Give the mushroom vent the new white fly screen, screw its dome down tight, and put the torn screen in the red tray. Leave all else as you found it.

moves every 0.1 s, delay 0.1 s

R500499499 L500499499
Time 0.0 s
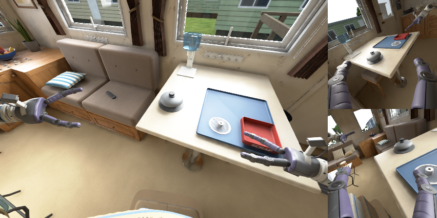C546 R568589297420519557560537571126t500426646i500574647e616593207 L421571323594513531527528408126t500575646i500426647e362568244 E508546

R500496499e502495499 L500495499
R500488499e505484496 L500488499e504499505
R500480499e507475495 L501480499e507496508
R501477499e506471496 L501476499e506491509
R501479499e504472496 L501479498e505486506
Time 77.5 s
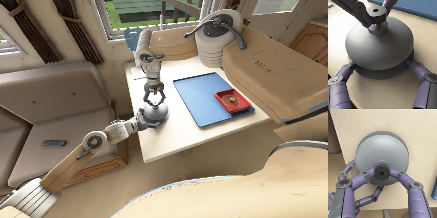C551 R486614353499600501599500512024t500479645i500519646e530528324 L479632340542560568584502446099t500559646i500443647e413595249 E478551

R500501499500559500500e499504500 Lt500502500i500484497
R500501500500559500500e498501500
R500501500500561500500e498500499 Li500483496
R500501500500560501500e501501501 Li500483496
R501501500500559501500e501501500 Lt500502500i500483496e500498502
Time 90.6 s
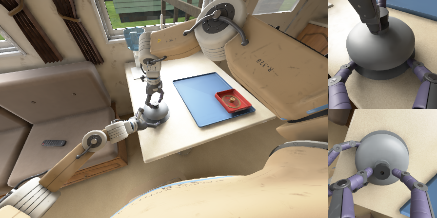C551 R487614353500600500569500572039t500472646i500528647e529522322 L479632341543560568584502445102t500560646i500441646e413594249 E478551

hold
R501500499500501500500t500506500i500494500
R501501499500503500500
R500500499500505500500t500506500i500494500
R500499499501509500500t500504499i500494498
R501499499501518500500t500519492i500472488
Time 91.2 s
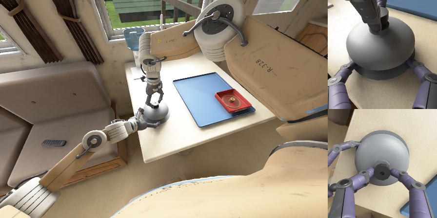C551 R487614353500600500570500571030t500476647i500523647e529523322 L479632341543560568584502445102t500560646i500441646e413594249 E478551

R501499500500528500500t500532483i500455472
R500499500500541500500t500534481i500453469
R501498500500551500500t500534481i500454470
R501498500500556500500i500453470
R501498500500558500500t500535481i500452468
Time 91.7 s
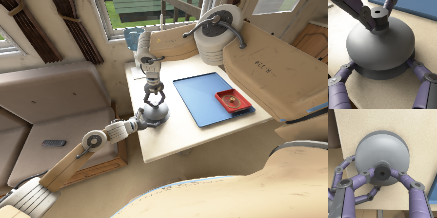C551 R487615353500600500597500522025t500479645i500521646e529526323 L479632341543560568584502445102t500560646i500441646e413594249 E478551

R502498500500557500500
R502498500500558500500e500502502
R502498499500558500500
R502498499500559499500e498498500
R502498499500559500500
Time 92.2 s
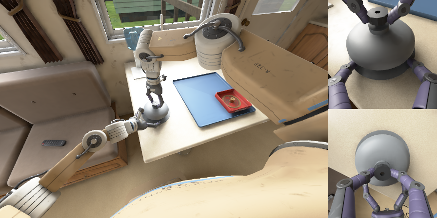C551 R486614353500600500570500428025t500479645i500521646e530529324 L479631341543560568584502445102t500560646i500441646e413594249 E478551

R502498499500558500500t500534481i500453469e499500500
R502498499500559500500e498499499 Le502496500
R502498499500557499500e496498499
R502498499500558499500e497500500
R502498499500557500500i500452468
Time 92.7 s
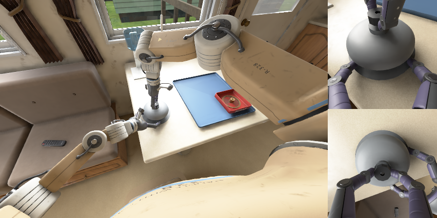C551 R486615353500600500473500404025t500479645i500521646e529529324 L479632340543560568584502445102t500560646i500441646e413594249 E478551

R502498498500557500500e499501500
R502498498500559500500e499498500
R502498498500558500500
R502498498500558500500e499501499
R501498498500558500500e498498499
